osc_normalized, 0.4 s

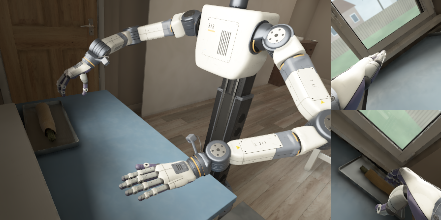R 636 -306 150, 14 0 -99, 99 2 14, 72, tips 15 3 124, 21 91 125, 4 90 125, -12 91 122, -27 90 109. L 616 251 64, 47 -22 -86, -84 18 -51, 30, tips 55 -104 74, 26 -144 97, 4 -153 102, -18 -145 98, -40 -123 85. Base. Camera 895 590 556, -59 -67 -45, -78 61 11

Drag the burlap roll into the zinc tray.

done
